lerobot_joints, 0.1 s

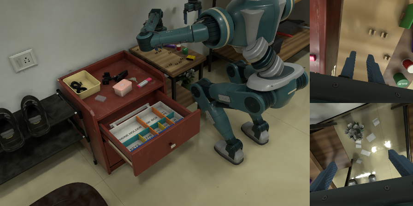R joints 91 16 -98 53 -84 85 -143, 604 -130 598, -1 0 -100, -1 -100 0, 110. L joints 73 50 -75 99 79 -93 53, 473 248 572, 0 0 -100, 9 -100 0, 24. Torso joints 53. Base. Camera -805 1071 1386, 66 -40 -64, -56 -83 -7
{"right_j1.pos": 91.3, "right_j2.pos": 15.5, "right_j3.pos": -98.0, "right_j4.pos": 52.8, "right_j5.pos": -84.4, "right_j6.pos": 85.1, "right_j7.pos": -142.8, "right_grip.pos": 100, "left_j1.pos": 72.5, "left_j2.pos": 50.2, "left_j3.pos": -75.2, "left_j4.pos": 99.1, "left_j5.pos": 79.2, "left_j6.pos": -93.0, "left_j7.pos": 52.6, "left_grip.pos": 22, "t1.pos": 52.9, "forward.pos": 0.0, "left.pos": 0.0, "turn_left.pos": 0.0}

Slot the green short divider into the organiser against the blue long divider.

{"right_j1.pos": 91.3, "right_j2.pos": 15.5, "right_j3.pos": -98.0, "right_j4.pos": 52.8, "right_j5.pos": -84.3, "right_j6.pos": 85.1, "right_j7.pos": -142.8, "right_grip.pos": 100, "left_j1.pos": 76.1, "left_j2.pos": 39.7, "left_j3.pos": -76.6, "left_j4.pos": 86.0, "left_j5.pos": 78.7, "left_j6.pos": -93.4, "left_j7.pos": 50.0, "left_grip.pos": 22, "t1.pos": 52.3, "forward.pos": 0.1, "left.pos": 0.0, "turn_left.pos": 0.0}
